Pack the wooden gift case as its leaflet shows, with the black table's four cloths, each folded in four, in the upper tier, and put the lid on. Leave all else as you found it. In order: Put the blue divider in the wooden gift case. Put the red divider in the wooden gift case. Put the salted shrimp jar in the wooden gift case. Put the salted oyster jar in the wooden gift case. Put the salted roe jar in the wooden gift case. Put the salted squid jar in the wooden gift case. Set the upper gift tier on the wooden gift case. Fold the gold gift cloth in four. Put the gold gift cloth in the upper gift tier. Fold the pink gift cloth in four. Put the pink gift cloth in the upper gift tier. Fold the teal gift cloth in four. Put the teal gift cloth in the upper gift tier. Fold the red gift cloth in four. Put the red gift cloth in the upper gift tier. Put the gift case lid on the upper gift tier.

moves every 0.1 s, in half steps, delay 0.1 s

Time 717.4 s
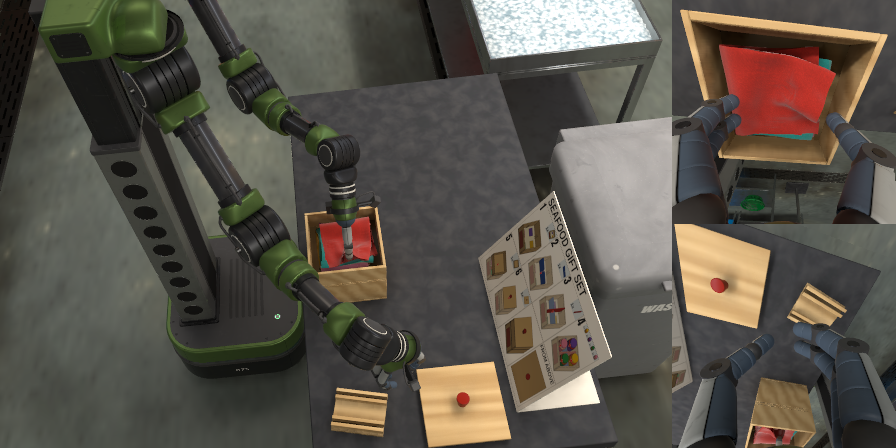C555 R510843390500600500410500456021t500480646i512518646m488518647e439795449 L482848483500600500511500401096t500557645i512444647m488444647e423803566

L498496499
L498496499
L498494499
L498494499
L498494499
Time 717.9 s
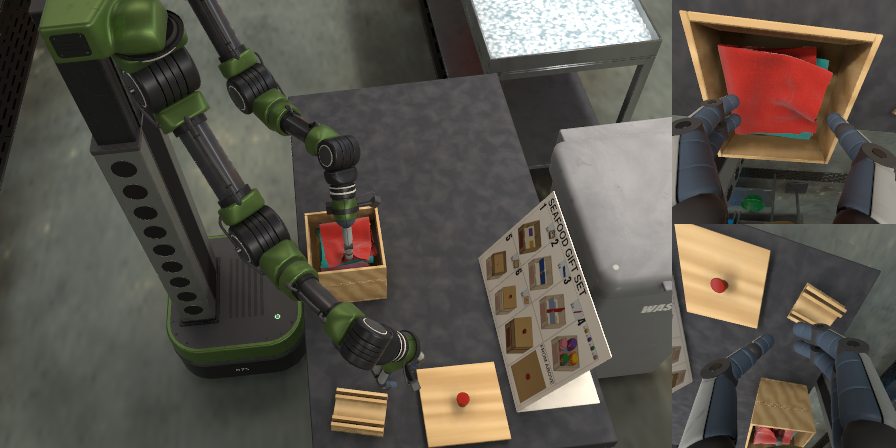C555 R510843390500600500410500456021t500480646i512518646m488518647e439795449 L482848483500600500511500401096t500557645i512444647m488444647e424802565

L498496499
L498496499
L498496499
L499494497
hold
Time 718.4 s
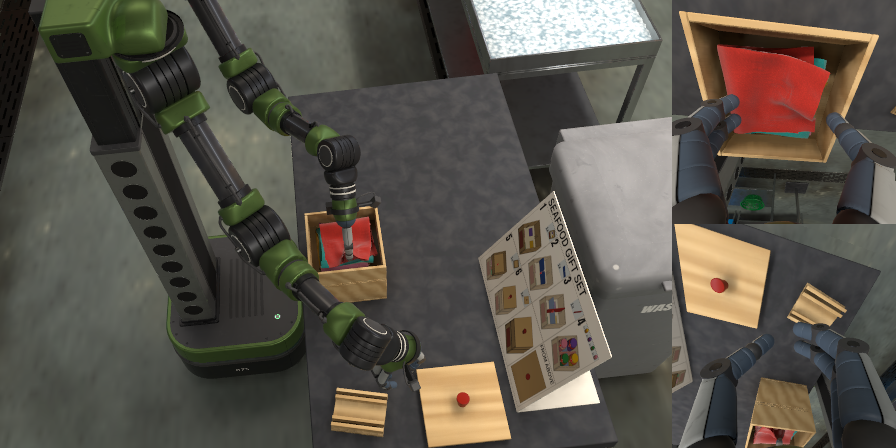C555 R510843390500600500410500456021t500480646i512518646m488518647e439795449 L482847482500600500511500401096t500557645i512444647m488444647e424802565

L496494499
hold
L497496501
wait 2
L499494504502500501500
L498490506504500500500
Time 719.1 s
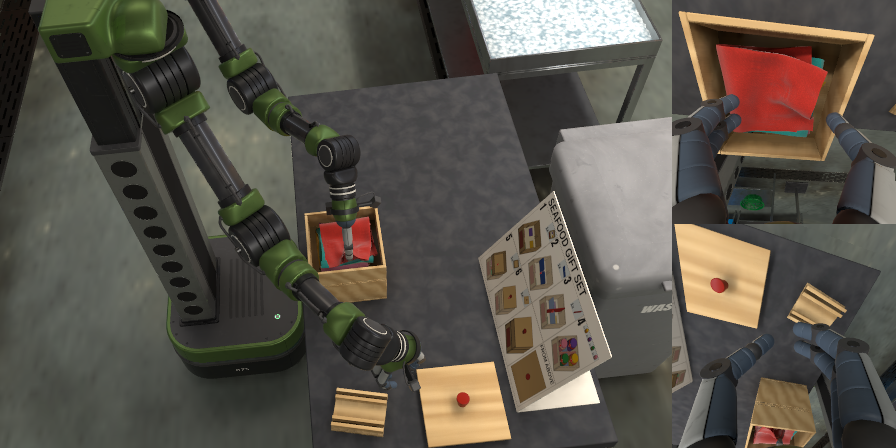C555 R510843390500600500410500456021t500480646i512518646m488518647e439795449 L482847481500600500511500401096t500557645i512444647m488444647e424802565

L498482510506500500500
L498478516510500502500
L500478523514500503500
L502482530516500502500
L502492530516500502500
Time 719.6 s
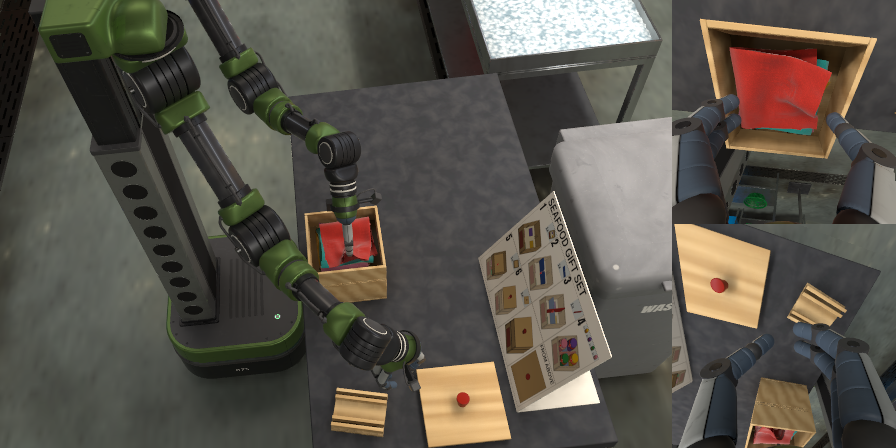C555 R510843390500600500410500456021t500480646i512518646m488518647e439795449 L482844484499600506510506401096t500557645i512444647m488444647e425800563

L502498529515500501500
L502506522510500502500
L503512516506500500500
L504518508
L503520503
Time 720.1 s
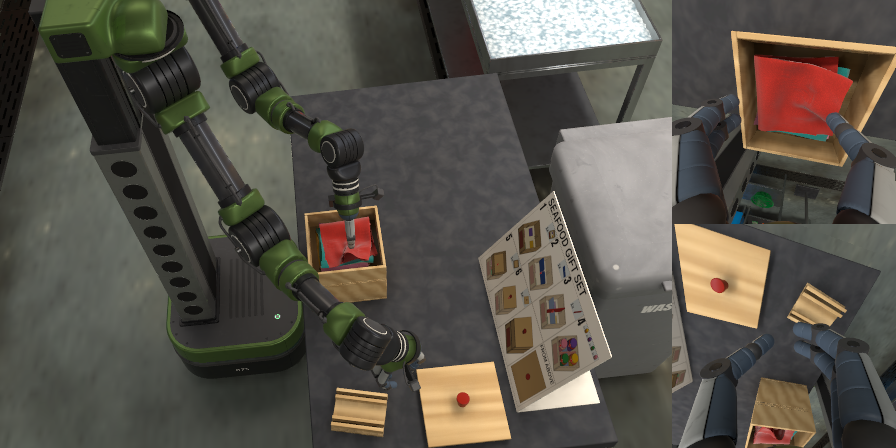C555 R510843390500600500410500456021t500480646i512518646m488518647e439795449 L483844489498599515510515402096t500557645i512444647m488444647e426799563

L504520500
L507518498
L507516498
L508514496
L507514498
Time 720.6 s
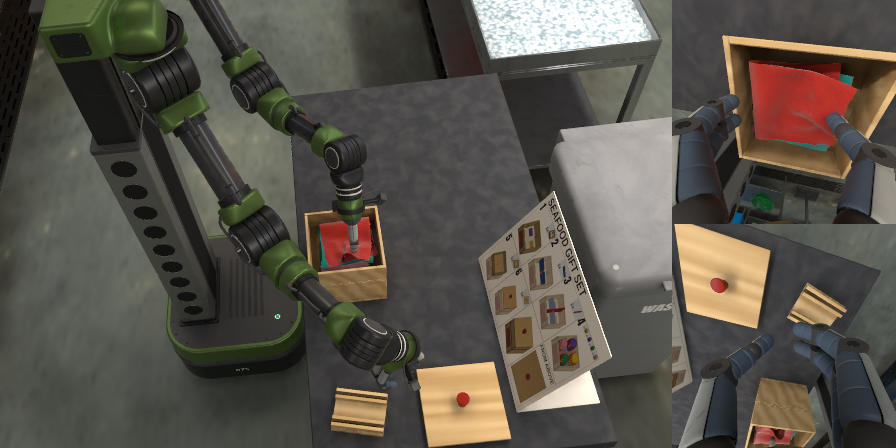C555 R510843390500600500410500456021t500480646i512518646m488518647e439795449 L485848489498599516510516402096t500557645i512444647m488444647e427799562

L507512498500500500500
L507512498
L505510498
L503508499
L503504499
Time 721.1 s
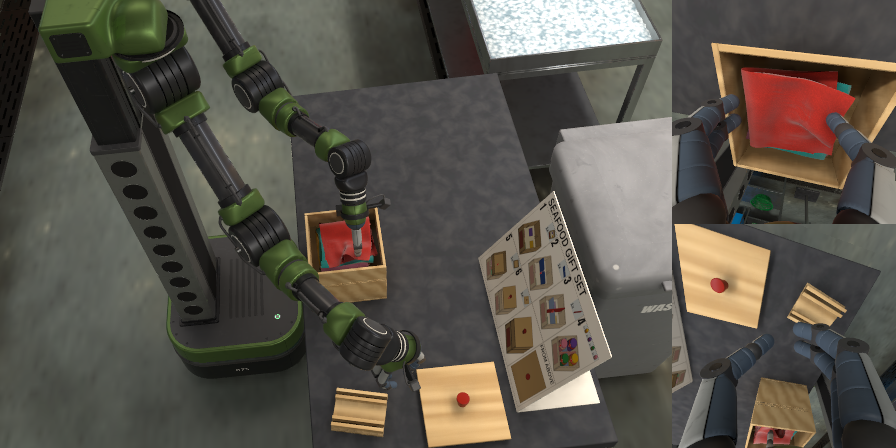C555 R510843390500600500410500456021t500480646i512518646m488518647e439795449 L487851488498599516510516402096t500557645i512444647m488444647e429797561

L500502500
hold
hold
L497498503
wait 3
L499500502
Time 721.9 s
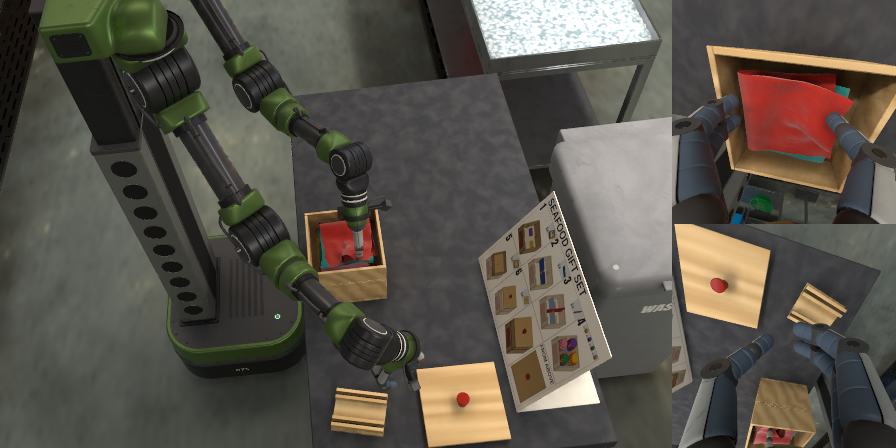C555 R510843390500600500410500456021t500480646i512518646m488518647e439795449 L488852487498599516510516402096t500557645i512444647m488444647e429796561

L499502502
L501504503
L502504505
L504502506
L506500507
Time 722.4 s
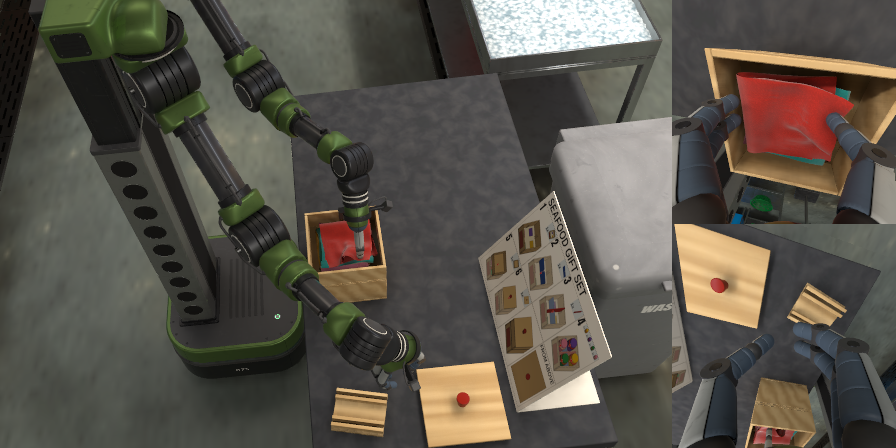C555 R510843390500600500410500456021t500480646i512518646m488518647e439795449 L488853488498599516510516402096t500557645i512444647m488444647e429796561

L507500505
L508500507
L508498507
L508498507
L508498507
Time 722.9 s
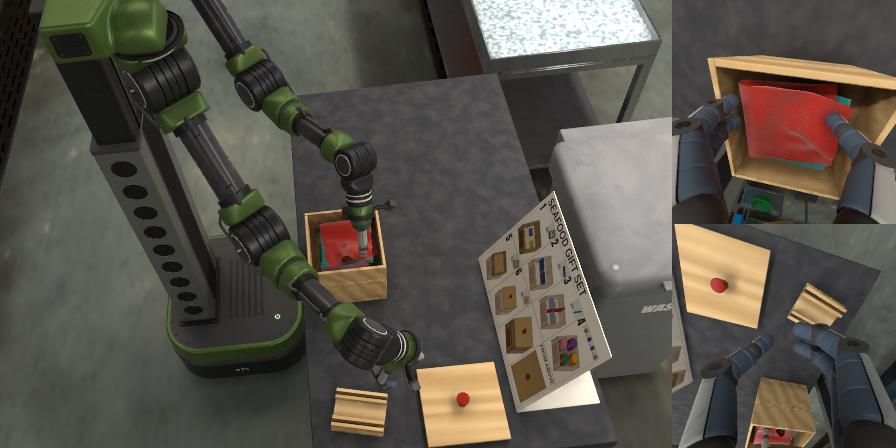C555 R510843390500600500410500456021t500480646i512518646m488518647e439795449 L490853489498599516510516402096t500557645i512444647m488444647e430796561

L508498507
L506498507
L504498506
hold
hold
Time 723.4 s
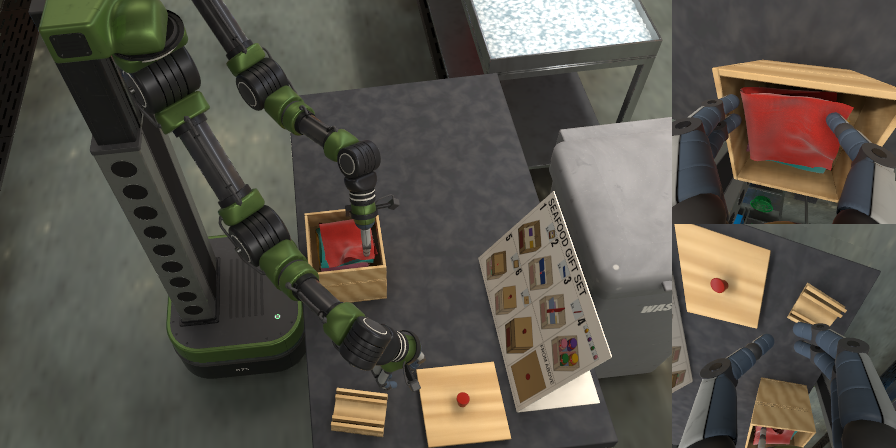C555 R510843390500600500410500456021t500480646i512518646m488518647e439795449 L492853489498599516510516402096t500557645i512444647m488444647e431795561

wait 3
L499498502
hold
L501496503
L503496503502500501500
L503496503
L503496503503500499500
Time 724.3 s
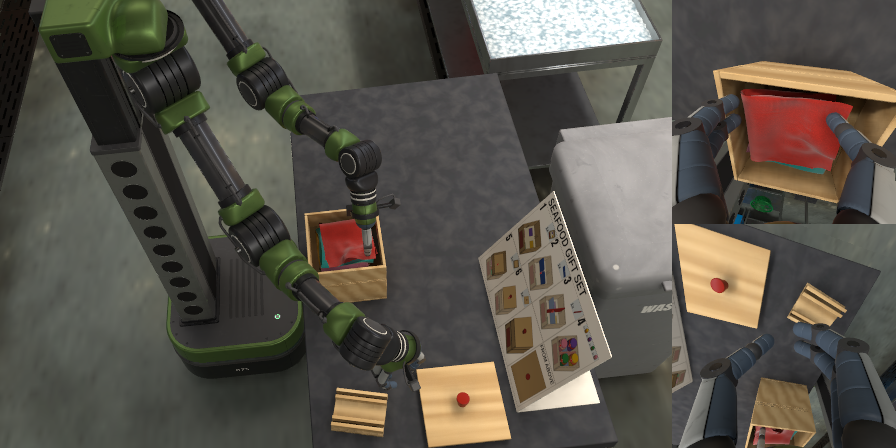C555 R510843390500600500410500456021t500480646i512518646m488518647e439795449 L493853490498599516510516402096t500557645i512444647m488444647e432794561

L501498503
L501496503
hold
hold
hold
L497496501
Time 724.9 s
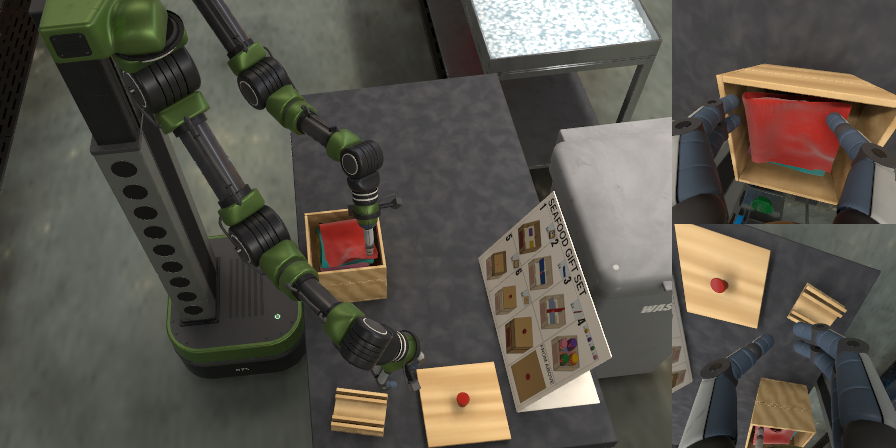C555 R510843390500600500410500456021t500480646i512518646m488518647e439795449 L494853490498599517510517402096t500557645i512444647m488444647e433793560

L497492501
L497486501
L497480503
L495472507
L494464511
L491454518497500501500
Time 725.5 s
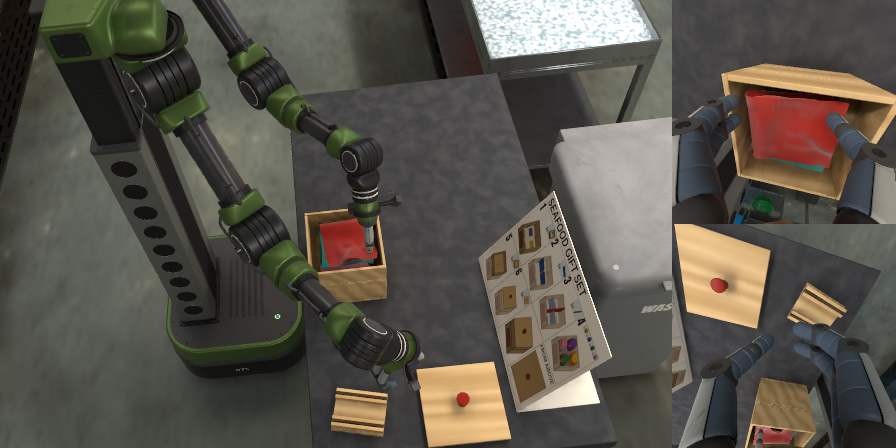C555 R510843390500600500410500456021t500480646i512518646m488518647e439795449 L494850490498599517511517402096t500557645i512444647m488444647e433794561

L488448527494500500500
L484446539492500499500
L480450548492502499500
L479458556492502499500
L480466561492504499500
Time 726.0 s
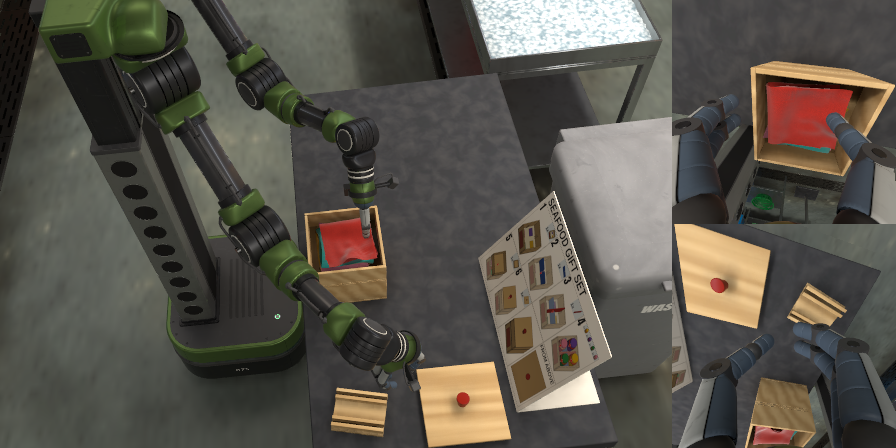C555 R510843390500600500410500456021t500480646i512518646m488518647e439795449 L492841494499599513510513401096t500557645i512444647m488444647e430799566

L479470563492504499500
L480474559491504501500
L483478547
L488484534496502500500
hold
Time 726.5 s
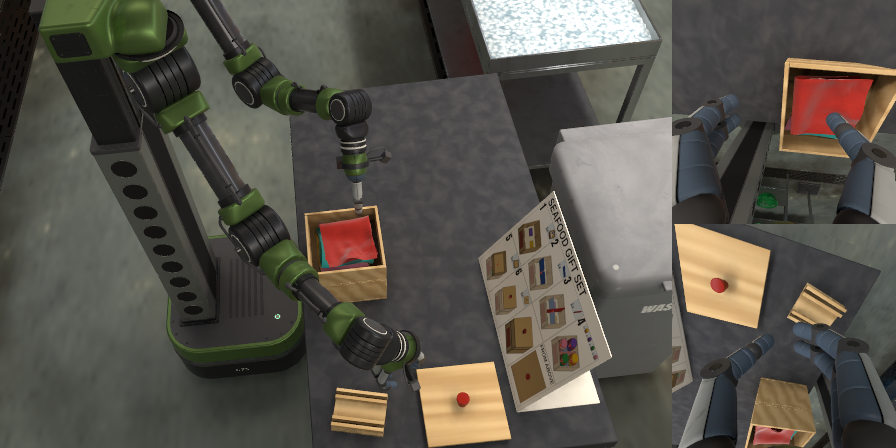C555 R510843390500600500410500456021t500480646i512518646m488518647e439795448 L488834508499600506508506400096t500557645i512444647m488444647e425806575

hold
hold
hold
L497500514
L494500528500498500500
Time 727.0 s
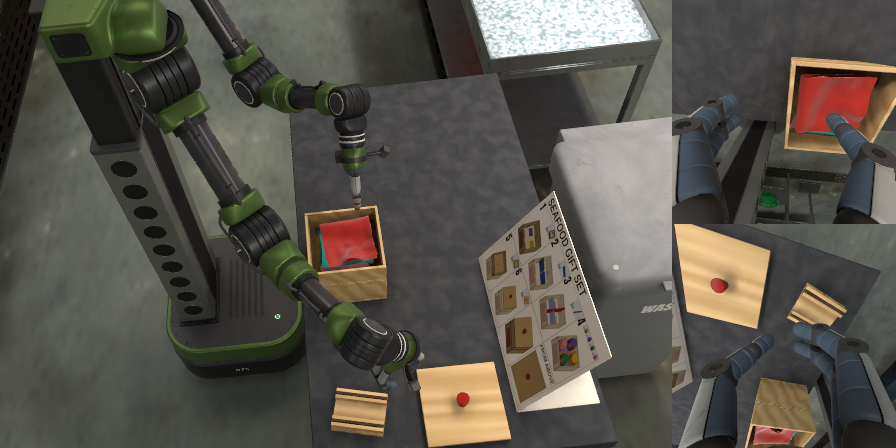C555 R510843390500600500410500456021t500480646i512518646m488518647e439795448 L488833509499600505507505400096t500557645i512444647m488444647e425807576

L490504552498496499500
L486506572498494499500
L482508596498492499500
L481510610498490499500
L478512618496490499500
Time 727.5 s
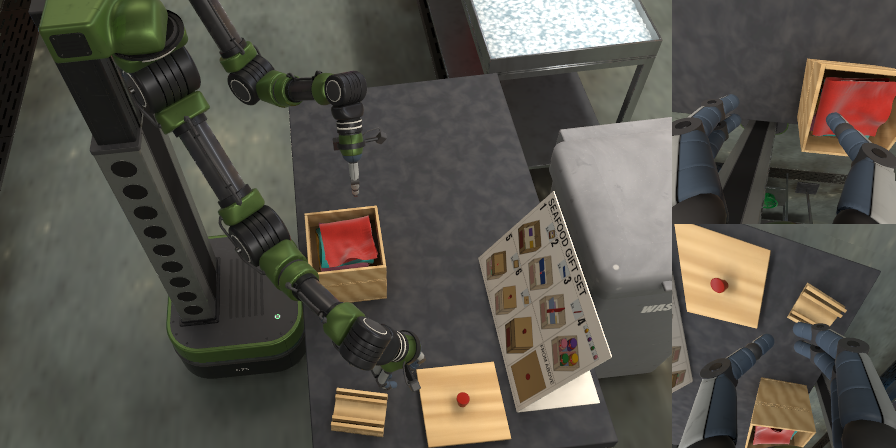C555 R510843390500600500410500456021t500480646i512518646m488518647e439795448 L486834523500600504511504401096t500557645i512444647m488444647e421812583

L477514620496490500500
L477518620497490501500
L478524618500490500500
L477532615500492500500
L477538613500492500500
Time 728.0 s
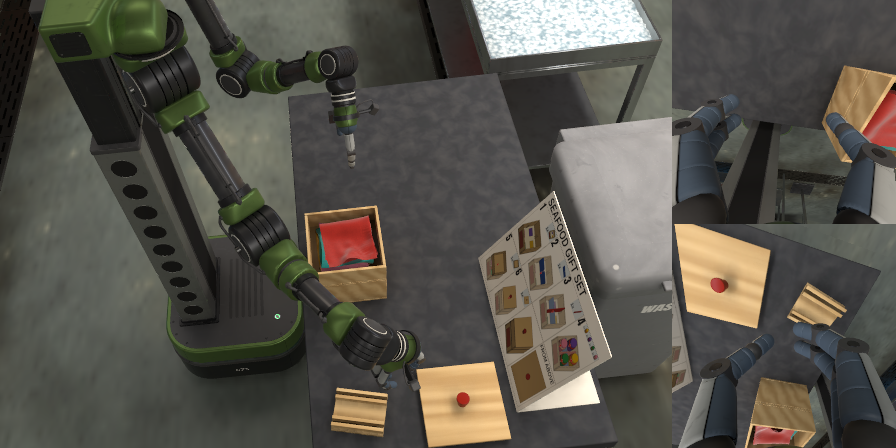C555 R510843390500600500410500456021t500480646i512518646m488518647e439795448 L483838545499600501518502402096t500557645i512444647m488444647e410819597

L477544613500490500500
L477546613500490500500
L478548611500490500500
L478546611500490500500
L476548611500490500500
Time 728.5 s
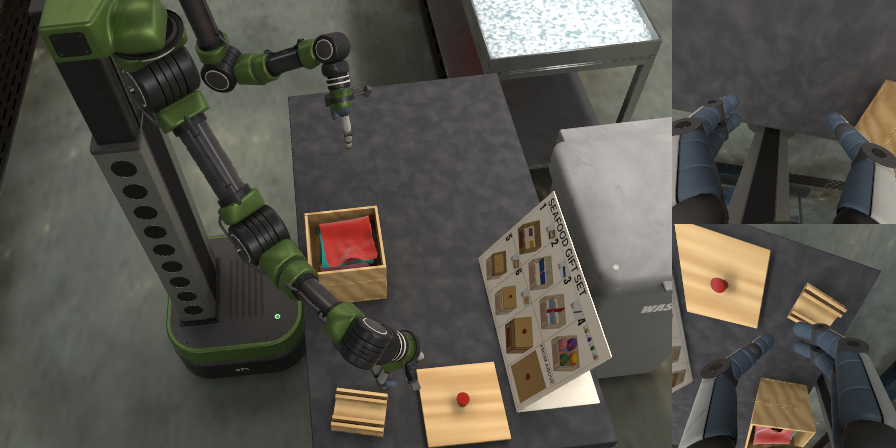C555 R510843390500600500410500456021t500480646i512518646m488518647e439795448 L479848572500600500525501403096t500557645i512444647m488444647e397822607

L476546611500490500500
L478542601501492498500
L482536589501492498500
L486528567
L489520547500496500500
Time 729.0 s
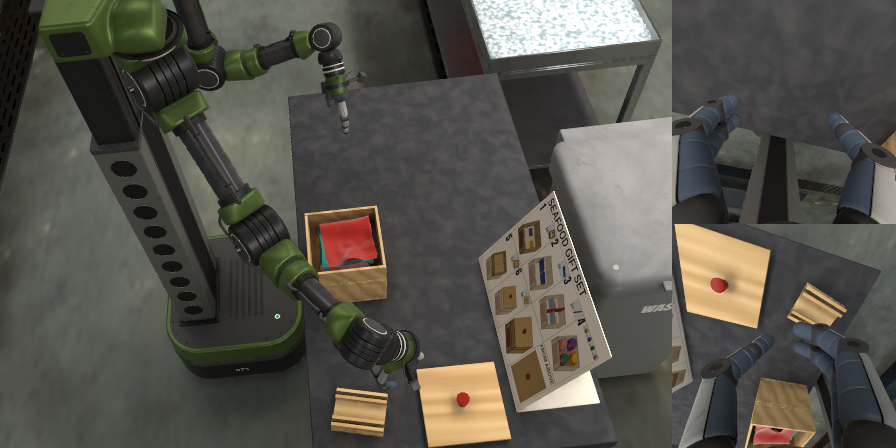C555 R510843390500600500410500456021t500480646i512518646m488518647e439795448 L475857593500600500531500405096t500557645i512444647m488444647e386823610

L493510525
hold
hold
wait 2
R497498503
R496498505 B501499500
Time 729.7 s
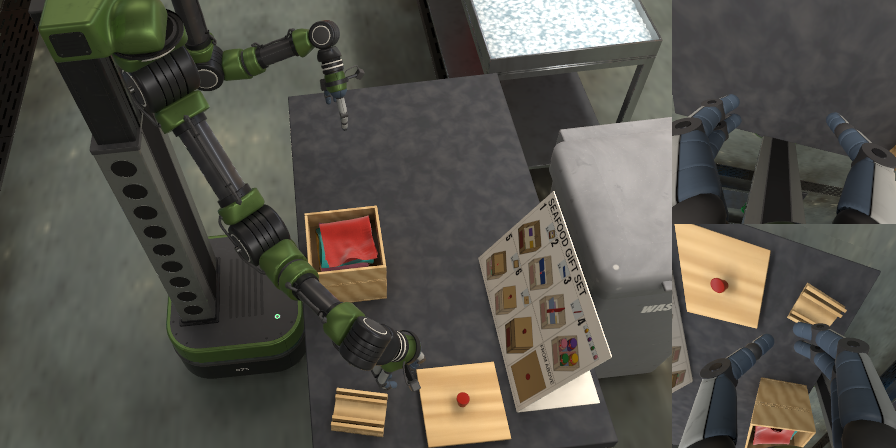C555 R510843390500600500410500456021t500480646i512518646m488518647e439795448 L474859597500600500533500405096t500557645i512444647m488444647e384823610

R495498509 B501497500
R494498511 L499500502 B502496500
R493498512 B502495500
R491496514 B502494500
R489496517 B502493500
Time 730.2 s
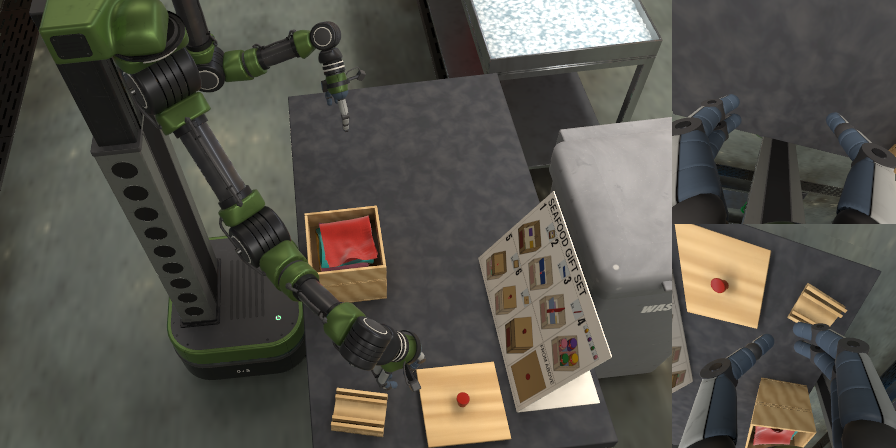C555 R510843390500600500410500456021t500480646i512518646m488518647e439796448 L475859596500600500533500405096t500557645i512444647m488444647e385823608

R487496519 B503492500
R486498520 B504491500
R487498523 B504490500
R487500525 B505489500
R483498528 B505488500
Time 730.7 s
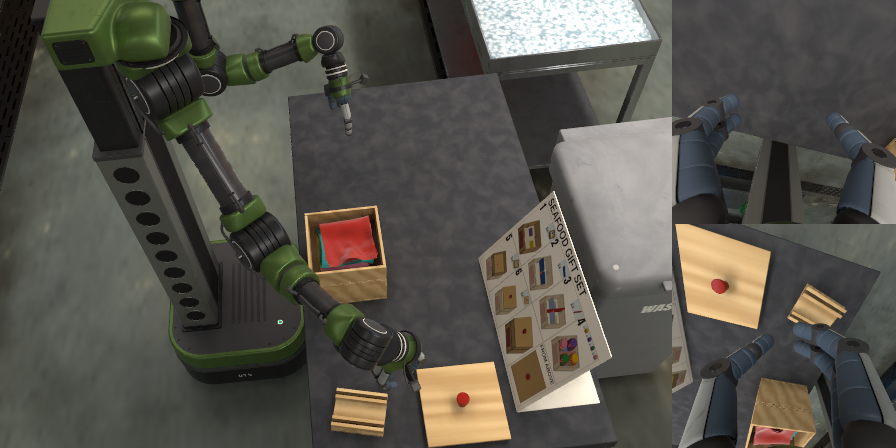C555 R510843389500600500410500456021t500480646i512518646m488518647e439799447 L477859592500600500533500405096t500557645i512444647m488444647e387823604

R481496529 B505488500
R480498531 B505487500
R480496531 B506486500
R479498533 B506486500
R481500534 B506486500
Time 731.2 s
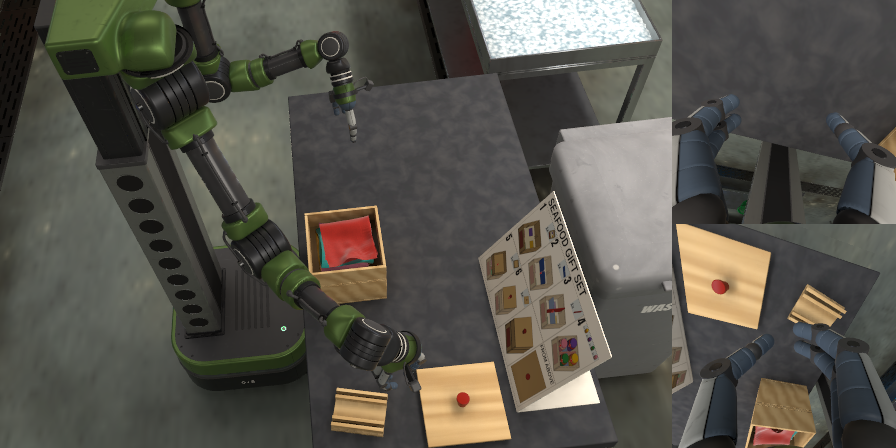C555 R510842389500600500410500456021t500480646i512518646m488518647e439804446 L480859586500600500533500405096t500557645i512444647m488444647e391823598

R480500537 B506485500
R477498539 B507484500
R477498539 B507484500
R477498539500500500500 B507483500
R477498539 B506483500
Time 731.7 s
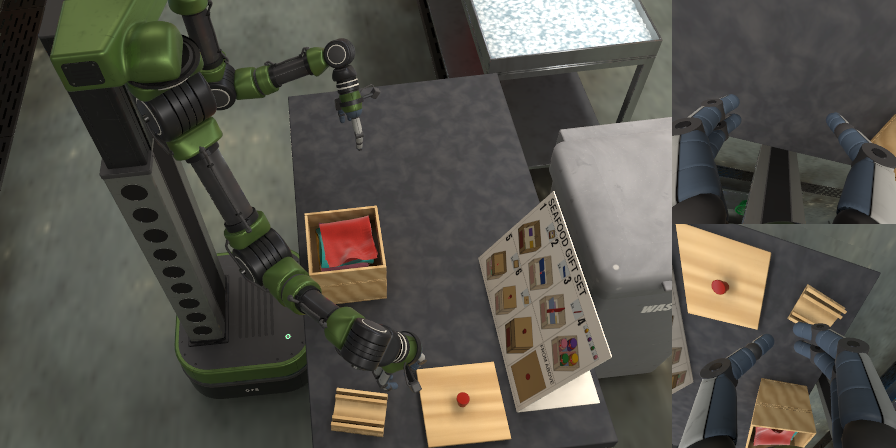C555 R510843389500600500410500456021t500480646i512518646m488518647e439809444 L485859578500600500533500405096t500557645i512444647m488444647e395823591

R477498539 B507483500
R475498538 B507484499
R477496540 B507484499
R477498540 B506484500
R477498539 B507483501
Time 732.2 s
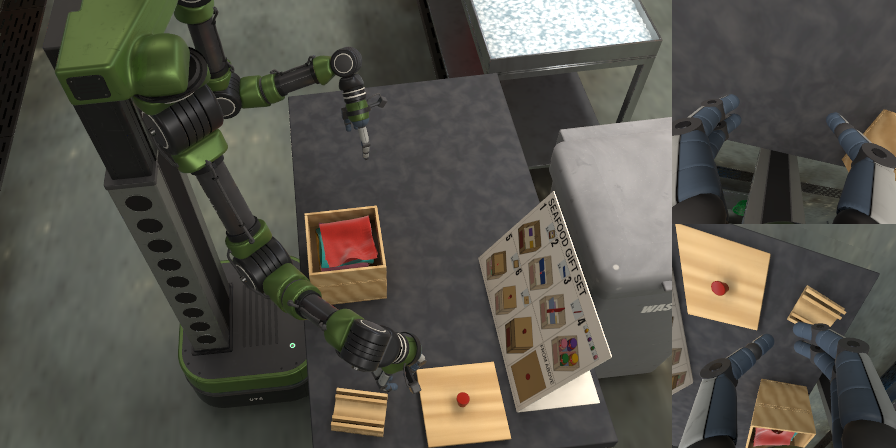C555 R510843389500600500410500456021t500480646i512518646m488518647e438813442 L489859570500600500532500405096t500557645i512444647m488444647e399823582

R478498537 B507484500
R479498535 B507484500
R480498537 B506485500
R478498537 B506485500
R479498535 B506486499
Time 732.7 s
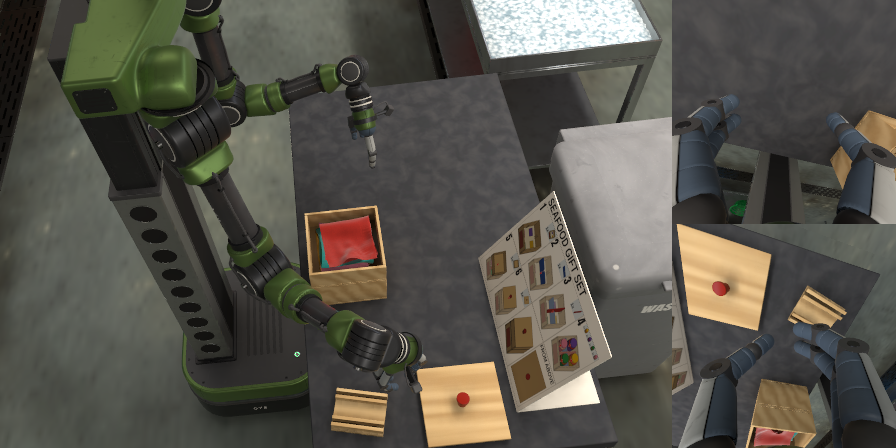C555 R510843389500600500410500456021t500480646i512518646m488518647e438816440 L494859561500600500532500405096t500557645i512444647m488444647e403823574

R479498533 B506486500
R482498532 B505487500
R483498530 B505488500
R483498528 B505489500
R484498526 B504489500
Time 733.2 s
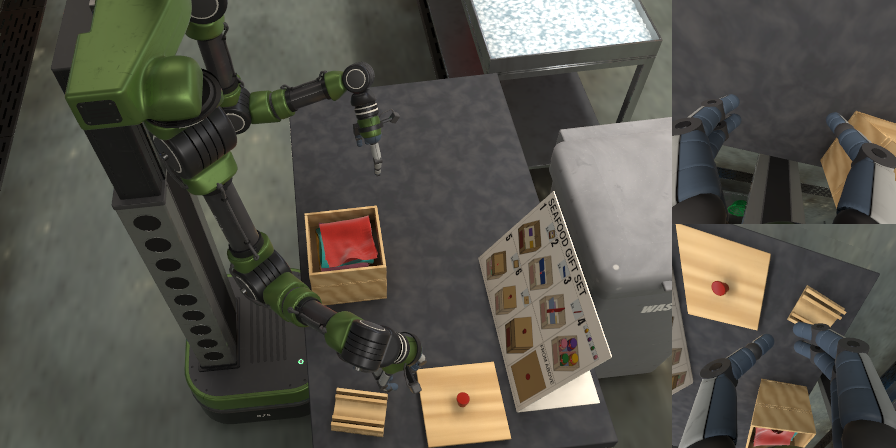C555 R510843389500600500410500456021t500480646i512518646m488518647e438819438 L497859555500600500532500405096t500557645i512444647m488444647e407823568

R487498525 B504490500
R486498520 B504491500
R487498519 B503493500
R489498517 B502493500
R490498516 B502494500
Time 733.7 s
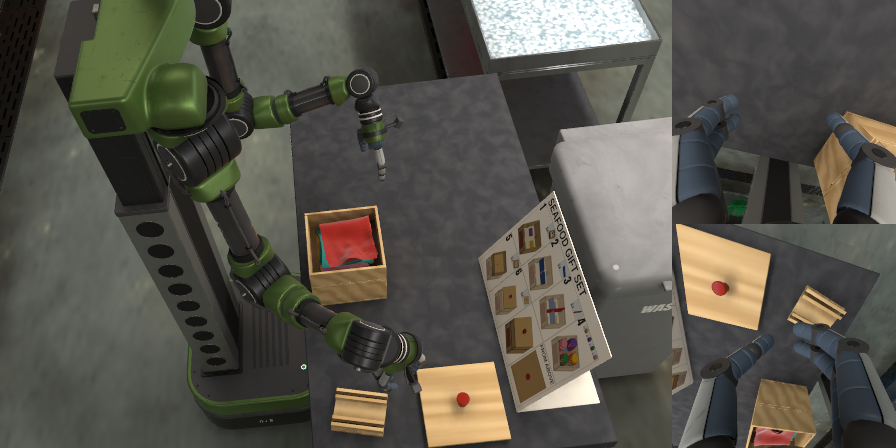C555 R510843389500600500410500456021t500480646i512518646m488518647e437820437 L499859550500600500532500405096t500557645i512444647m488444647e409823563

R491498514 B502495500
R494498511 B502497500
R495498509
B501499500
hold
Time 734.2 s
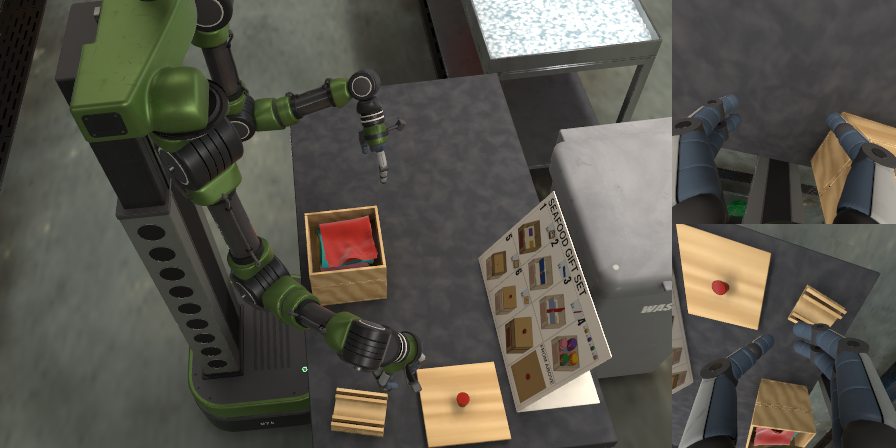C555 R510843389500600500410500456021t500480646i512518646m488518647e437820437 L500859548500600500532500405096t500557645i512444647m488444647e411823561

hold
hold
R504502501500498500500t500492500i500508501m500508500
R512506502500494500500t500484500i500517501m500517500
R526514505500490500500i500515500
R536522507500486500500
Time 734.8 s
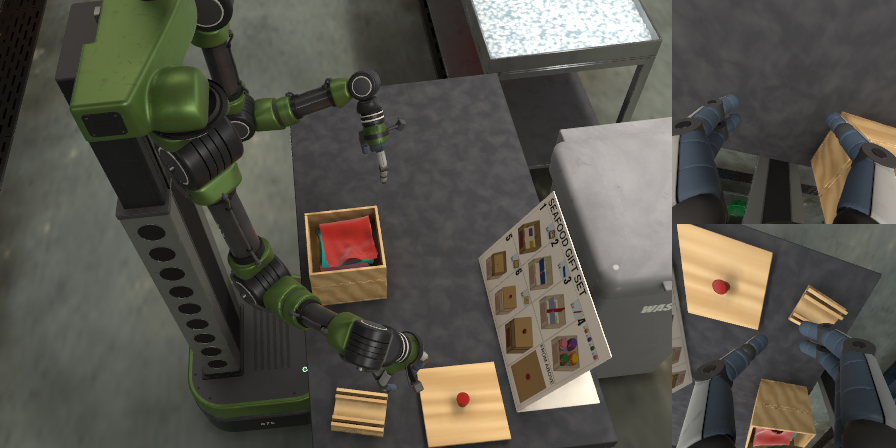C555 R511843389500600500411500455042t500470646i512528647m488528647e437820436 L500859548500600500532500405096t500557645i512444647m488444647e411823561

R547528507500482500500
R553530507500478500500
R555532507499476497500t500499500
R557534508499476497500
R557534508501478498500
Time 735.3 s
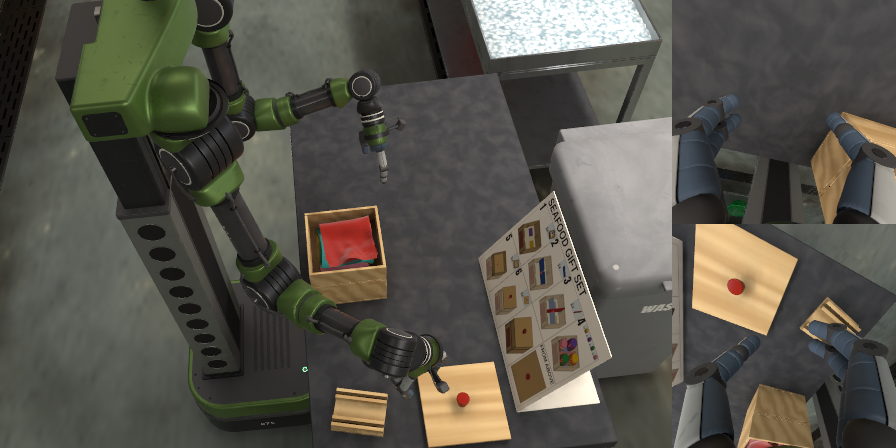C555 R521849390499600500417500444054t500464646i512535646m488535647e443819433 L501859548500600500532500405096t500557645i512444647m488444647e411823561

R557534508500478500500
R557534508500478500500
R556534510498476499500
R555534507499478497500
R550536508501478498500
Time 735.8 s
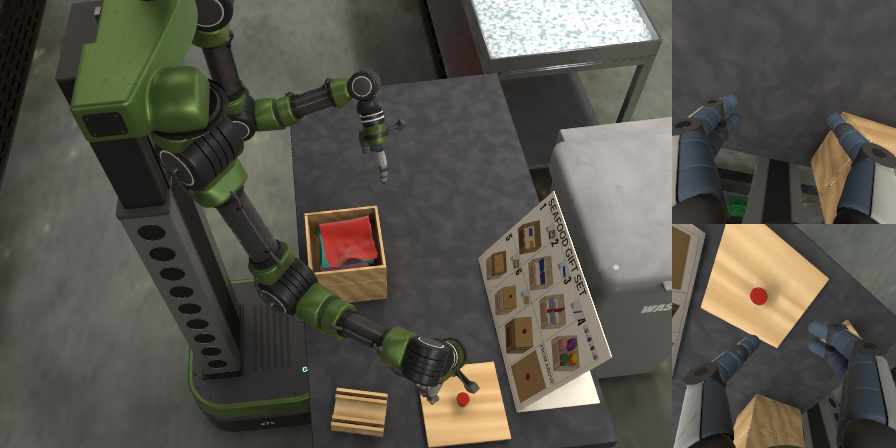C555 R535858391499600500429499429054t500464646i512535646m488535647e452815429 L501859548500600500532500405096t500557645i512444647m488444647e411823561

R545542506501482498500
R538548506501484498500
R532550505501488498500
R524548505500490500500
R518538504498492499500
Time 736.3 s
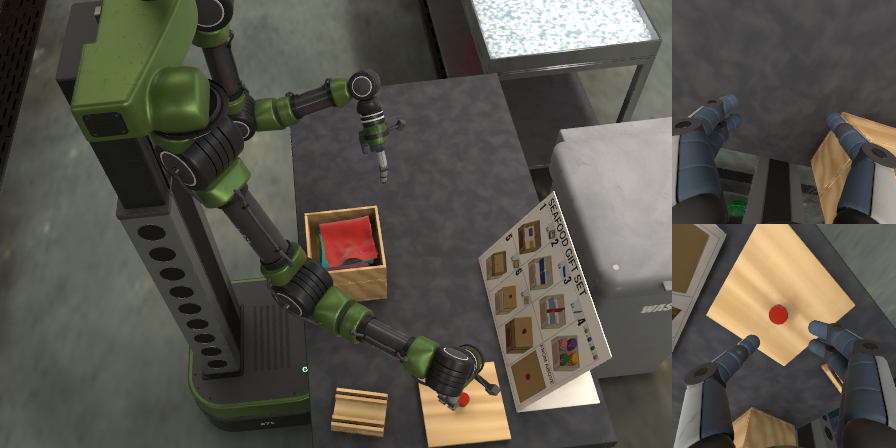C555 R544868392500600501439500421054t500464646i512535646m488535647e460811426 L501859548500600500532500405096t500557645i512444647m488444647e411823561

R512526502
R506514502
hold
hold
hold
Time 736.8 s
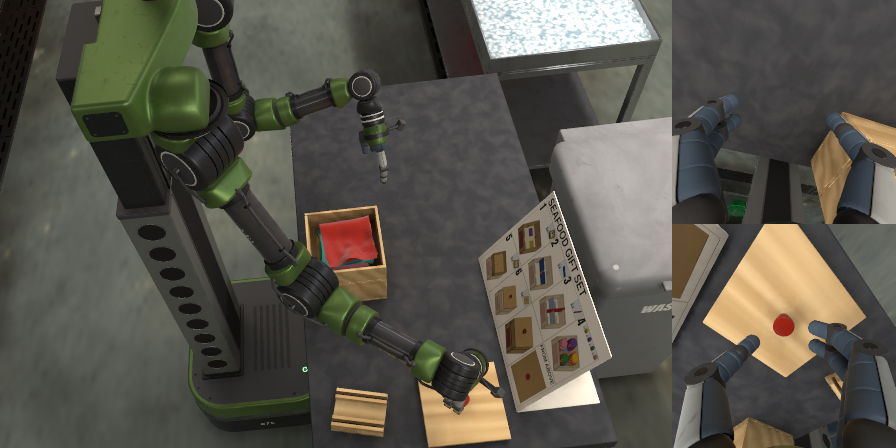C555 R546873392500600500441500419054t500464646i512535646m488535647e463809425 L501859548500600500532500405096t500557645i512444647m488444647e411823561

hold
R497500501t500501499i500499500m500499499
R499506502t500509498i500494499m500493498
R499516502t500503500i500497500m500496500
R499522502t500507499i500495499m500494499
R499530502t500516496i500487498m500487498
R499534502t500503500i500497500m500497500
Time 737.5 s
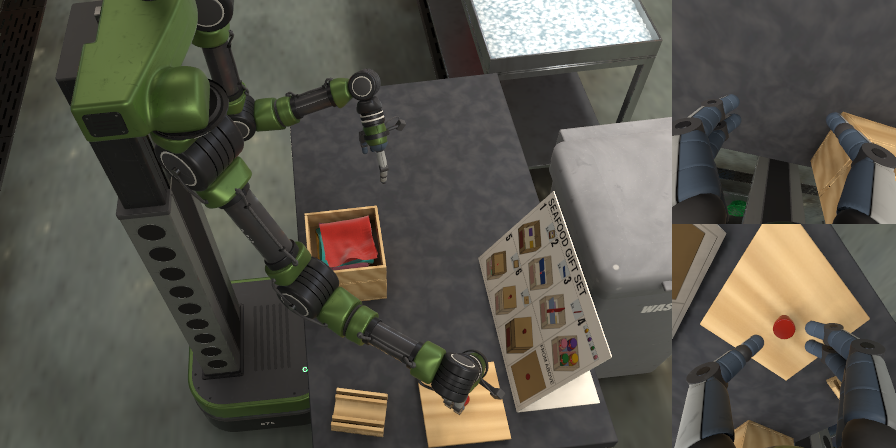C555 R546875392500600500441500419045t500469645i512531646m488530646e464809424 L501859548500600500532500405096t500557645i512444647m488444647e411823561

R499534502t500495502i500502501m500503501
R499530502
R499526502i500504501
R497522501t500498500
R497518501
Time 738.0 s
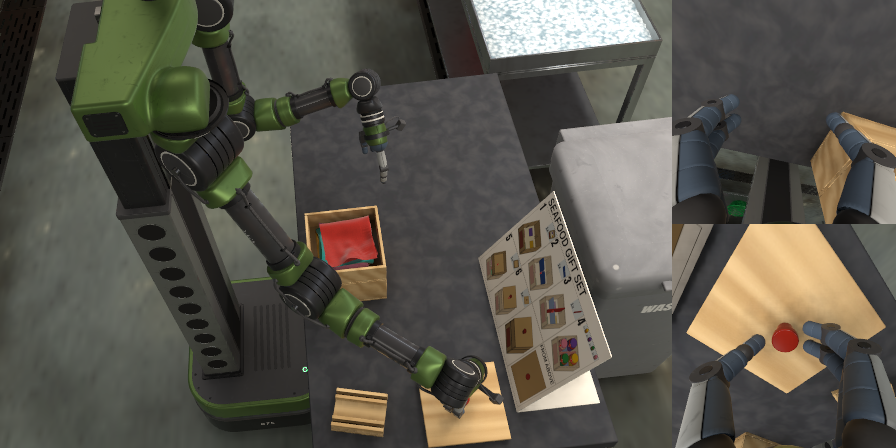C555 R547883393500600500441500419042t500470646i512529646m488529646e465808424 L501859548500600500532500405096t500557645i512444647m488444647e411823561

R497514501
R497508501
R499504502
hold
hold
hold
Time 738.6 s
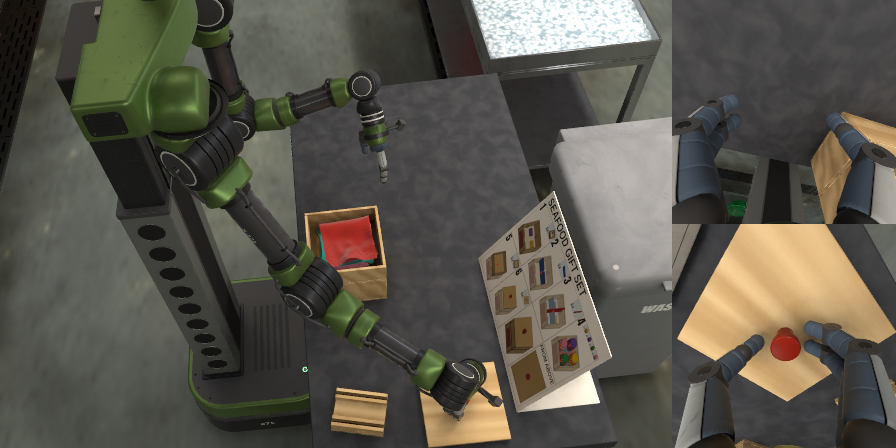C555 R547886393500600500441500419044t500469645i512530647m488529646e466807423 L500859549500600500532500405096t500557645i512444647m488444647e411823561

Rt500505500i500495500m500496500
R497500501
Ri500495500m500496500
Rt500505500i500495500m500496500
Ri500495500m500496500
Rt500505500i500495500m500496500
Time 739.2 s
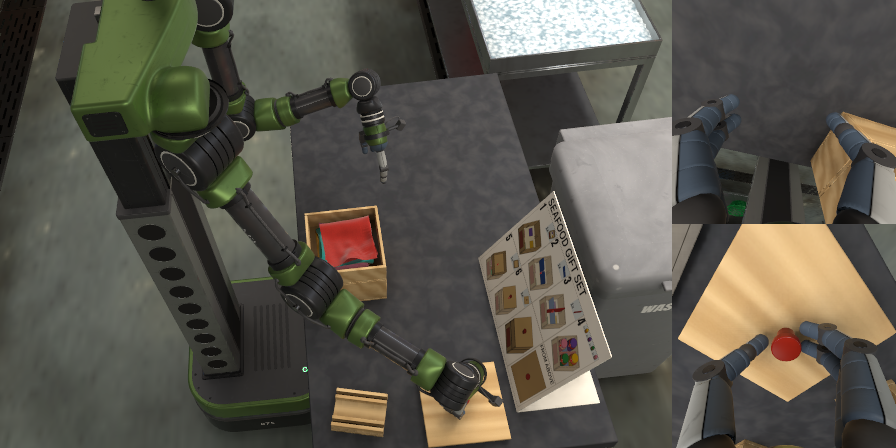C555 R547886393500600500441500419033t500475645i512525647m488524646e466807423 L501859549500600500532500405096t500557645i512444647m488444647e411823561

Rt500505500i500495500m500496500
Ri500495500m500496500
Rt500505500i500495500m500496500
Rt500505500i500495500m500496500
Rt500505500i500495500m500496500
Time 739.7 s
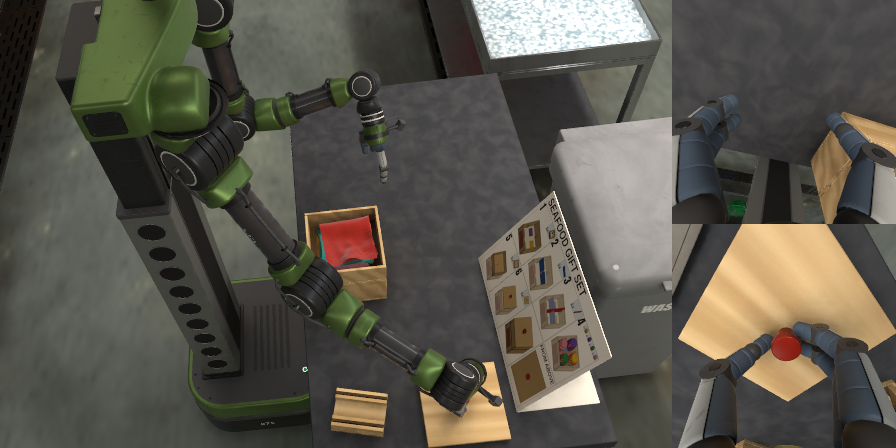C555 R547886393500600500441500419020t500481645i512517647m488519646e466807423 L501859549500600500532500405096t500557645i512444647m488444647e411823561

Rt500505500i500495500m500496500
Rt500500501i500500499m500496500
R497502501t500501500i500499500m500501500
Rt500511495i500491496m500493497
Rt500521490i500483494m500485494
Rt500527485i500477490m500479491
hold
